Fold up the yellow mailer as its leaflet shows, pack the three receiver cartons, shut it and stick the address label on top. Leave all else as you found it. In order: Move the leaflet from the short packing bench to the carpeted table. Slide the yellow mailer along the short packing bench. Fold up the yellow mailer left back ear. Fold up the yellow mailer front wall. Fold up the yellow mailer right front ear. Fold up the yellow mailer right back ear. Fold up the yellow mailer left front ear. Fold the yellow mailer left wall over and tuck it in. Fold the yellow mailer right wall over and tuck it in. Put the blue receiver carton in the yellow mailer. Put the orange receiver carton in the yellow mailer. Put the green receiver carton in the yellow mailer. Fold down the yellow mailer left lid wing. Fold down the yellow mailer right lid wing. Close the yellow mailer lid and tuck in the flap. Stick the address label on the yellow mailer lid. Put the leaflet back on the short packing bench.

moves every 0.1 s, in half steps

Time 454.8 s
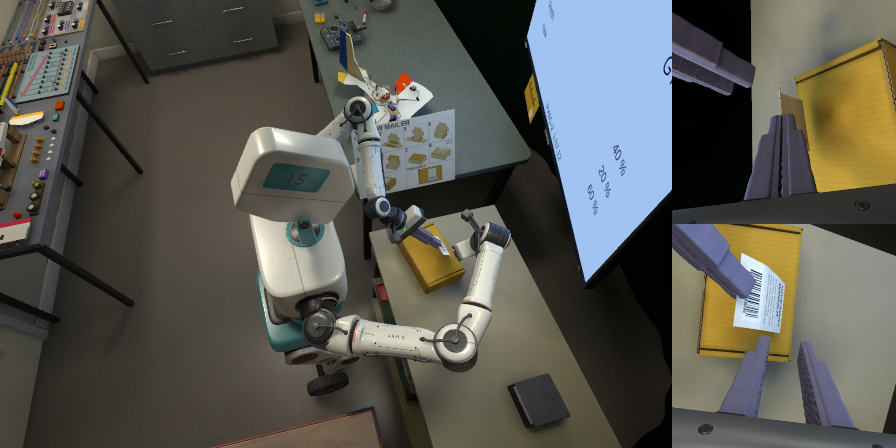C559 R582783384494594532593494537029e553716295 L567784393576564486435571472000e504710469

R455596524505492519500
R468564515504494513500
hold
R498500500
R500498500
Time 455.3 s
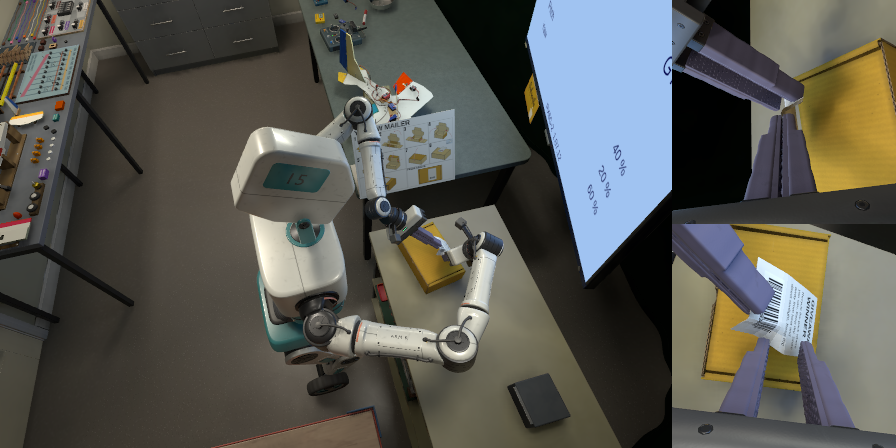C559 R576794387485593534592500540029e555724296 L567784393576564486435571472000e504710469

R502500500
R511498490
R518494477
R523492470
R522494472
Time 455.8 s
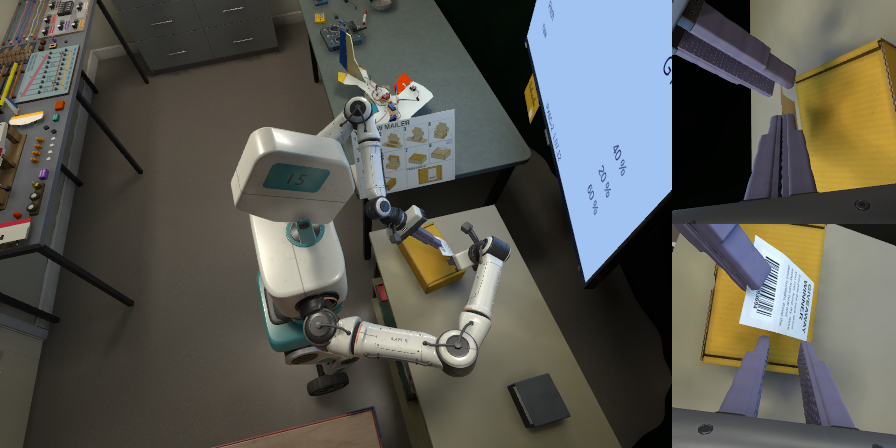C559 R581792382485593534592500540029e554724294 L567784393576564486435571472000e504710469

R515496481
hold
hold
hold
R495506507 L492520503500498500500
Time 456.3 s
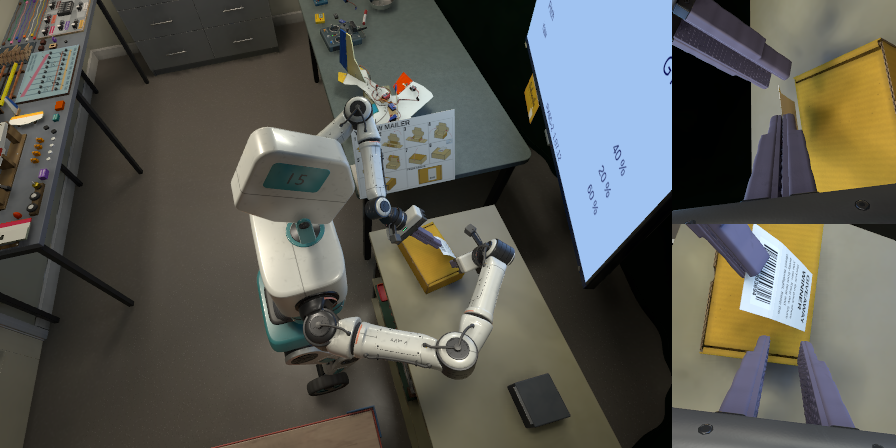C559 R582792381485593534592500540029e554724293 L567784393576564486435571472000e504710469

R488510512 L483540505
R486512514 L478548500
R486512514 L476546492
R486512514 L474546488
R486512514500498500500 L476544490e519530481
